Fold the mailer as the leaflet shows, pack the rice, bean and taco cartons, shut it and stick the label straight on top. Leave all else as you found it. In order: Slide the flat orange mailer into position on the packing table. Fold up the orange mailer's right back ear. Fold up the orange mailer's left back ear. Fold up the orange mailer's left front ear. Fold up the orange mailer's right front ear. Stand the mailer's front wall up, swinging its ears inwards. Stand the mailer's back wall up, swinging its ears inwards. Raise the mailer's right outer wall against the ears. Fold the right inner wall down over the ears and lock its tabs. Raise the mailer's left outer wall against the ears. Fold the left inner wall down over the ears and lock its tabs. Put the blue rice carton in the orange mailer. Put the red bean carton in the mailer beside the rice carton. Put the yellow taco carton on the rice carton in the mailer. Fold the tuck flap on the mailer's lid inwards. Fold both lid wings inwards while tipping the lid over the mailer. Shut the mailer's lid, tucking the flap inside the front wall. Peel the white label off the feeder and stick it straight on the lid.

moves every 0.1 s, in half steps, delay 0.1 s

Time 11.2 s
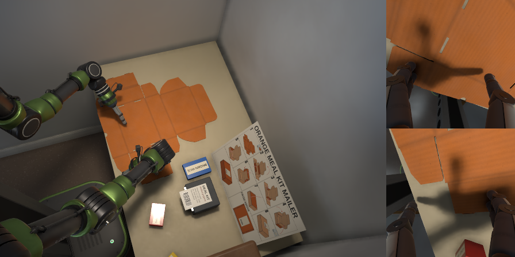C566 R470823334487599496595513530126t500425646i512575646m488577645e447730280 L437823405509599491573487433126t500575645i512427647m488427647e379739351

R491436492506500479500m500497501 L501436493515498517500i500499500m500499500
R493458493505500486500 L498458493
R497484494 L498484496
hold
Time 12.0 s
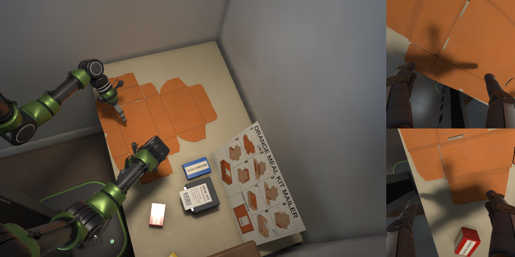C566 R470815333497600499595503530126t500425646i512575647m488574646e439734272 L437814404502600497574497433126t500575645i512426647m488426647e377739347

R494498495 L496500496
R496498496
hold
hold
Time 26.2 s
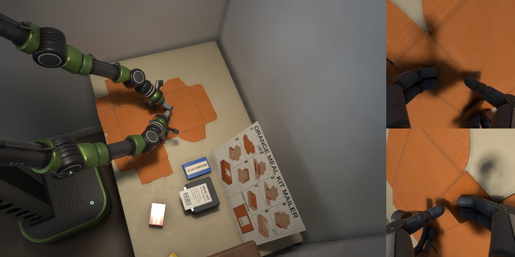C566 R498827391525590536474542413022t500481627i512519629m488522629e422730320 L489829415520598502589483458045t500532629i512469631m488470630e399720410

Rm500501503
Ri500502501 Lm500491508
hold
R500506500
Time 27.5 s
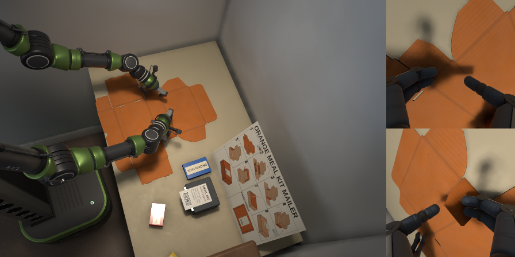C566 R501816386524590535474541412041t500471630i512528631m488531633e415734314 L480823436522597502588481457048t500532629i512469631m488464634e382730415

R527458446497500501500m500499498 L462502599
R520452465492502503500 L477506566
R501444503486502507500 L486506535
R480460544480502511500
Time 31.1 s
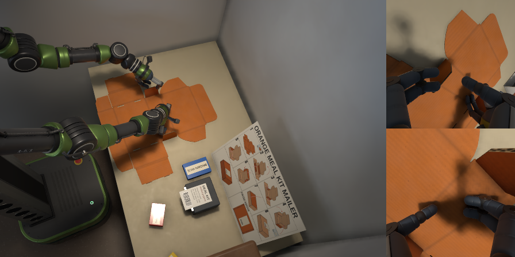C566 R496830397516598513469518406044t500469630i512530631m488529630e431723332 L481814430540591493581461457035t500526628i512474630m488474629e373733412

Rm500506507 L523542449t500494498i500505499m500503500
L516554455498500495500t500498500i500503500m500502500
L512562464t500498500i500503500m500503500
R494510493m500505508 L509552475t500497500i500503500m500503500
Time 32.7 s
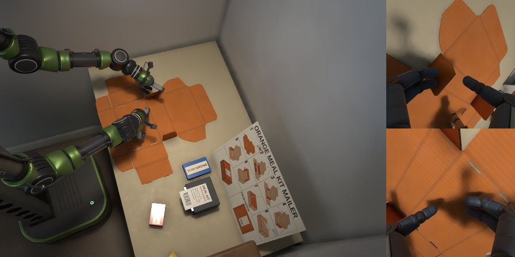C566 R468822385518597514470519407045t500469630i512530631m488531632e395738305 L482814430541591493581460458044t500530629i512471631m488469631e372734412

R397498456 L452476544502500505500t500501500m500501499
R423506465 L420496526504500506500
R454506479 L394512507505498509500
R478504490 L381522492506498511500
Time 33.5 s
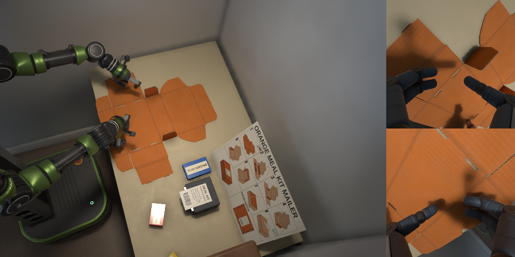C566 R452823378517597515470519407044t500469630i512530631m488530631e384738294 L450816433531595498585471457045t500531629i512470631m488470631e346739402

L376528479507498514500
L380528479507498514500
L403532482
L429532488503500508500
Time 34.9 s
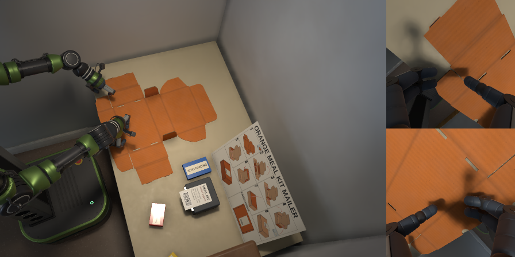C566 R452825378517597514470519407044t500469630i512530631m488530631e385739295 L425825429522597502588481457045t500531629i512470631m488470631e332738393

R498538499 L500528496
R498524499 L502516490
R498512499 L504508486
Rm500501503 L505502485
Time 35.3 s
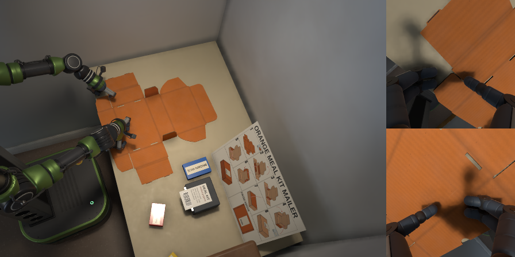C566 R452830378517597514470519407044t500469630i512530630m488529628e387739297 L425830428522597502588481457045t500531629i512470631m488470630e333738394

L507498485
Rm500502504 L506490487
Ri500501501m500502505 L503478488
L503468488497500497500
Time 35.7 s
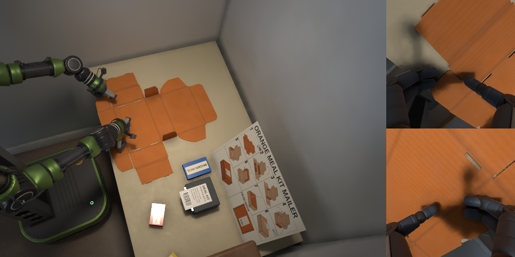C566 R452830378517598514470518406044t500469630i512530630m488530628e387739297 L426829426522597502588481457046t500531629i512470631m488466631e332738394

Rm500502506 L502458486495500491500m500504499
L503454479493500486500m500506499
Ri500501500m500503506 L506448472492502483500
L512448459489502480500m500509498
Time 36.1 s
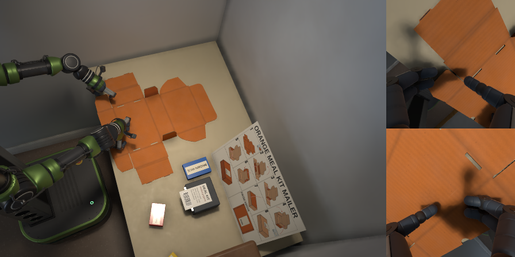C566 R452830378517598513470518406044t500469630i512531631m488530629e387739297 L427822425528596500587475456047t500531629i512470631m488464632e328737391

L516452446488502477500m500506500
Ri500499500m500503506 L521466435488500479500t500497499i500503499m500506500
L523482429491500485500t500492497i500506498m500508500
L524504427493500490500t500486494i500510496m500510498
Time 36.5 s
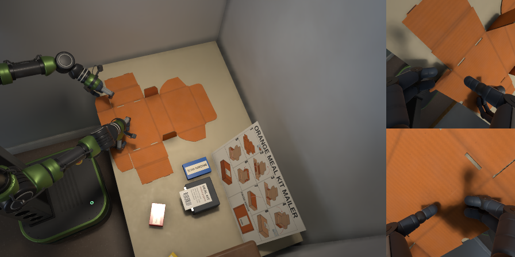C566 R452829378517598514470518406044t500469630i512531631m488530630e387739297 L430814416538592494582463457043t500530629i512471630m488469630e323736390

L523514434497500492500t500489495i500508497
Rm500505506 L519526443496500494500t500490496i500509498m500510497
L519538449t500494500i500507500
Rm500506506 L517552457t500499502i500503501m500504500
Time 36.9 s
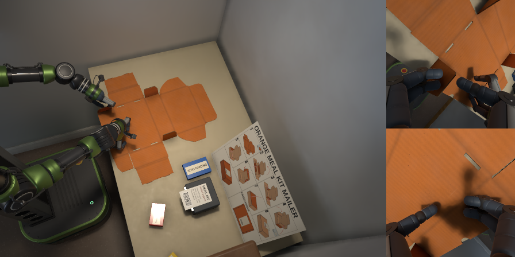C566 R452829378516598514469518407044t500469630i512530631m488529630e387739297 L433817405542590493581459457019t500516623i512482627m488479628e322736394

L514562465499500497500t500509507i500495504m500497504
L508554477t500509505
Rm500506506 L503538488i500495502m500495504
L502520495m500496503
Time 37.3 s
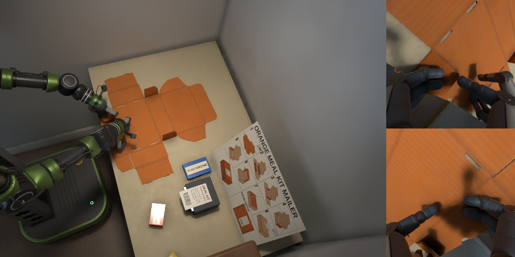C566 R452829378516598514469518407044t500469630i512530631m488529630e387739297 L435826399543590492580458458026t500522629i512479631m488479630e326737397

R499508497m500507506 L503508499t500503500i500497500m500495502
R505488474 L499488506
R512468444 L497464512t500504501i500496500m500492503
R522462407m500508504 L492446523t500502500m500491502
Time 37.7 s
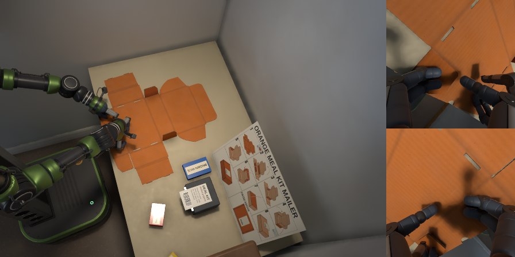C566 R453828376517598514469518407044t500469630i512530631m488530633e384739295 L435826400542590492580458458032t500525629i512476631m488476631e325737396

R529468382m500502500 L489438530500500500500t500504500i500496500m500492500
R532478365m500496496 L483446538501500503500
R532486365m500495496 L481454546503500503500t500504500i500496500m500496499
R528496385m500496497 L480458555m500501499
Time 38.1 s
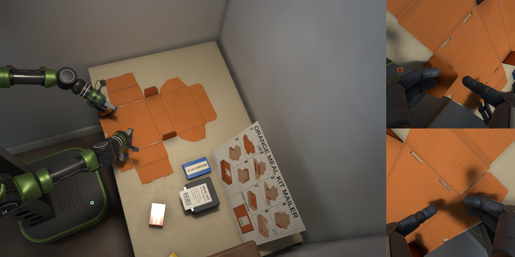C566 R458823357517597515470520407046t500469630i512530631m488533633e374737292 L434816405542590492581459457043t500529629i512472631m488467632e322736393

R522506411m500498498 L484456554503498503500m500502499
R513508447 L503446523505498509500
L524444485507498514500
L546470446508498521500
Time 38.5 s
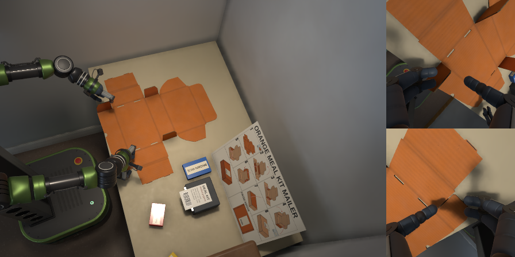C566 R461824342517597515470520407044t500469630i512530631m488530631e372737294 L432808412539592494582462457045t500531629i512470631m488469631e321736391

L556510429512496523500
L555556431510496522500
R500500500 L546584442508498517500
L531586461506498511500
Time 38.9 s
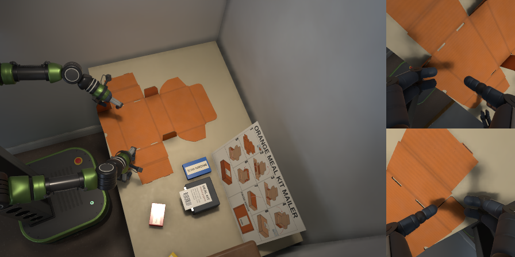C566 R461824342517597515470519407044t500469630i512530631m488530631e372737294 L441811401527596500587476457045t500531629i512470631m488469631e330738399

L518572475503500508500
L506544487
L501520494
hold
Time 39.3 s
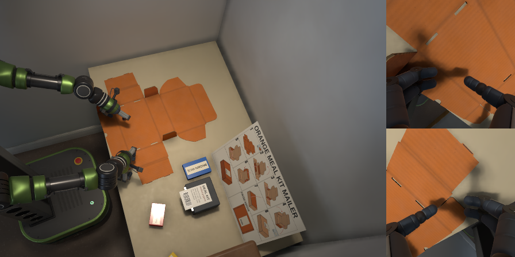C566 R462824342517597514470519407044t500469630i512530631m488530631e372737294 L444823397522598502588481457045t500531629i512470631m488469631e337739400

hold
hold
hold
hold
R500516500 L498520499500498500500
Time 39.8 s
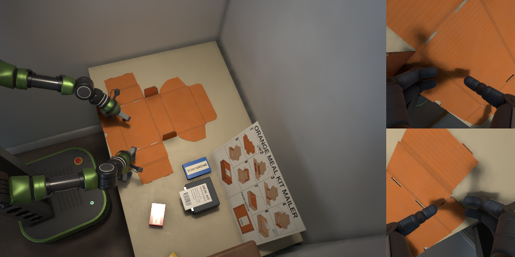C566 R462824342517597514470519407044t500469630i512530631m488530631e372737294 L444823397522598502588481457045t500531629i512470631m488469631e337739400

R500530500 L498540499
R499536502 L498548499
R498528504 L498538499
R497516507500498500500 L498524499
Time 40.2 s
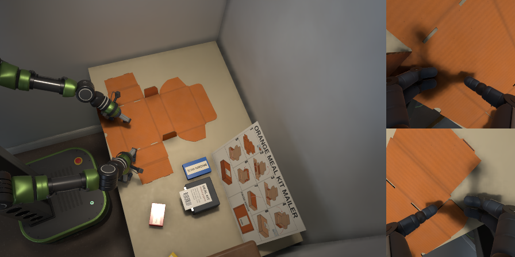C566 R462829342517597515470519407044t500469630i512530631m488530631e374737295 L444829397522598502588481457045t500531629i512470631m488469630e340739400

R493508510 Lm500500501
R493502515 L498510499
R493498516 Lm500499503
R492490514m500499500 Lm500499504
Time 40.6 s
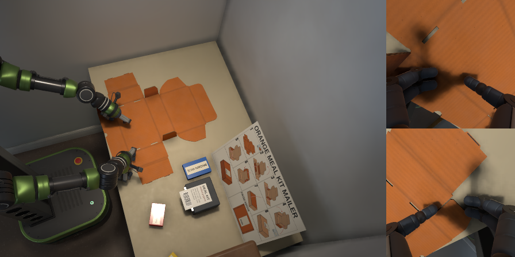C566 R461830344518597514471519406046t500469630i512530631m488533631e375738295 L444830397521598502589482457044t500531629i512470630m488470628e340739400

R491480511 Lm500499505
R491468511504502500500m500494499
R490458513510500498500m500492498 Li500499501m500499506
R487452518515500496500m500490498
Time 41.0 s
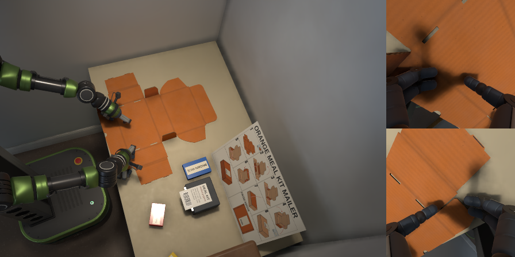C566 R461825345518597516471521406048t500469630i512530631m488538632e373737294 L444830397521598502589482457045t500531629i512470631m488470628e340739400

R484450526520500496500m500488497 Lm500499506
R478450538522500495500m500487497
R473454551525500494500t500501499m500491499 Lm500499506
R468466562523500493500t500504498i500497499m500493500 Li500500499
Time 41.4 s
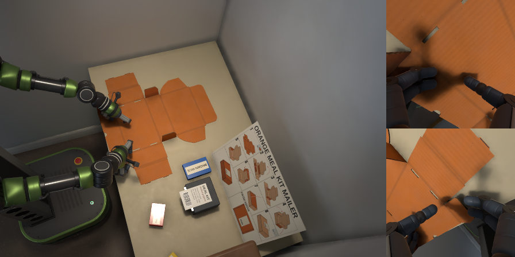C566 R458816350521594527474532409046t500469630i512530631m488535629e368736291 L444829397521598503589482457045t500531629i512469631m488470630e340739400

R465482568518500495500t500508497i500494498m500492501
R467502568512500497500t500511496i500492497m500492500
R470512561508500497500i500493498m500493499
R473526554507500499500t500508497i500492498m500492497 Lm500497506
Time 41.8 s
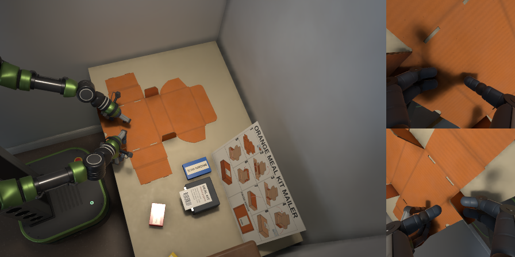C566 R452815362523591534475540412028t500479626i512523628m488526630e368735287 L444829397521598502589482457044t500531629i512469630m488471630e340739400

R476538548t500505499i500494499 Lm500496506
R479552541504500500500t500502502i500497501m500496500
R483562534t500493505i500504503m500500503
R489554524 Lm500496505
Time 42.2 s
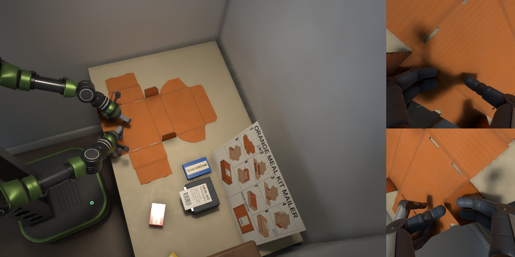C566 R448822369524590536475542413021t500482627i512519629m488521629e373736287 L444829397521598502589482457045t500531629i512469630m488471630e340739400

R496538514m500502503
R500522504 Lm500495505
R500510500t500498500i500502500m500503501 L499510497m500495506
R502488495i500502500m500504502 L499494497
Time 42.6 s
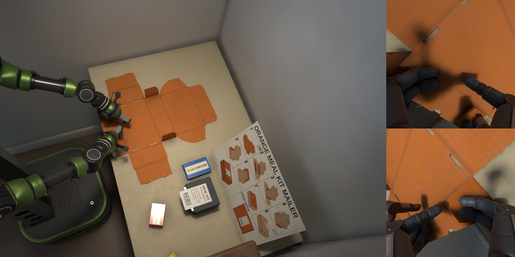C566 R448827370524590536475542413028t500476629i512522630m488521630e375737288 L444829397521598502589482457045t500531629i512469630m488470630e340739400

R505464489t500497500i500504500m500508502 L499474497
R512444479t500497500m500508502 L500456496m500494504
R516438470500500500500t500496500i500504500m500508501 L501442498
R518446460498500499500 L500434500m500502496
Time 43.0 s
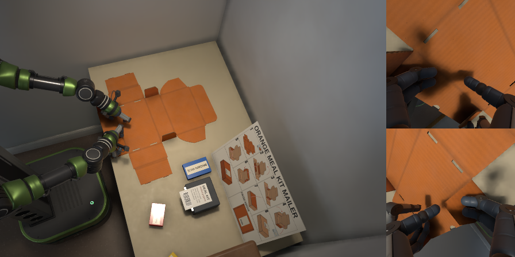C566 R450820368523590536475542413038t500472629i512526631m488529632e371736286 L444824397521598502589481457047t500531629i512469630m488465635e337739400

R521454454496500500500t500496500i500504500m500504499 L505430502m500504495
R526458448m500500499 L509428504
R527458449496502500500m500499499 L513430506
R520470461 L509450504
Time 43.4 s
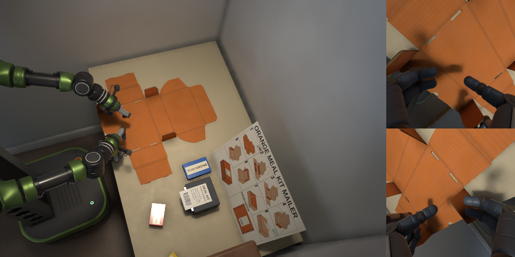C566 R454812360523591535475540412045t500469629i512530631m488531631e366735287 L446812398522597502588481457045t500531629i512469630m488469631e334738400

hold
hold
hold
hold
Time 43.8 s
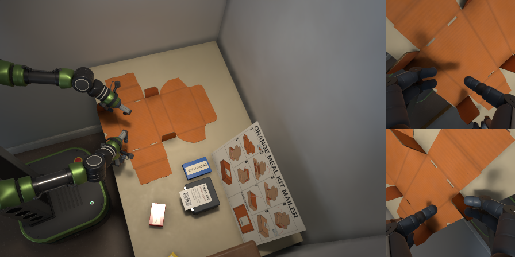C566 R455810357523591534474539412045t500469629i512530631m488531631e365735288 L446809398522598502589481458045t500531629i512469630m488469631e334738400

hold
Lt500503503i500498503m500497503
Lt500515512i500487512m500486512
Lt500530516i500471516m500471516
Lt500534512i500464511m500464511
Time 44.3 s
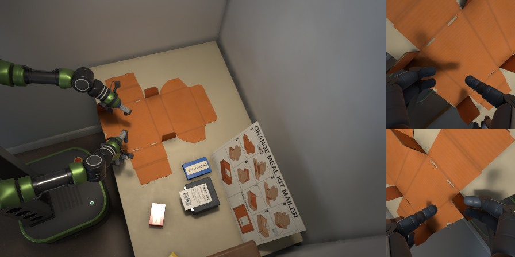C566 R455810357523591534474539412045t500469629i512530631m488531631e365735288 L446809398522598502589481457064t500541638i512460639m488460639e334738400

Lt500526505i500476505m500477505
Li500489501m500488500
Lt500507499i500494500m500494500
Lt500503499
